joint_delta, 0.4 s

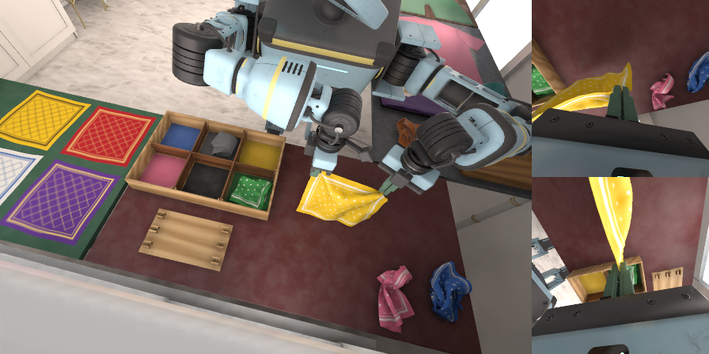R joints 131 5 -96 92 109 -84 -4, 418 55 267, 0 1 -100, 100 -1 0, 2. L joints 117 55 -80 119 99 -100 35, 419 248 262, 1 0 -100, 50 87 0, 2. Torso joints 448. Base. Camera 785 -43 793, -51 -4 -86, -22 97 9

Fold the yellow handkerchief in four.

R509499503497511495497498 L508499504499510492527498 T501
